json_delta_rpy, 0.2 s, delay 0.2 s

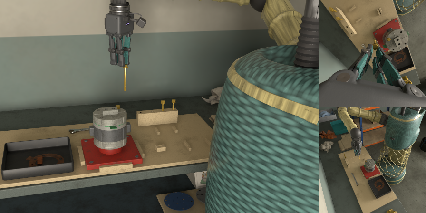R 708 -97 296, 0 0 -100, -26 97 0, 12. Base. Camera -247 658 642, 66 -65 -38, -69 -72 3

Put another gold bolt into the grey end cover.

{"arm": {"position": {"x": -7.1, "y": 46.5, "z": -1.7}, "rotation": {"roll": -0.3, "pitch": 0.1, "yaw": 19.4}, "grip": 0.00}}
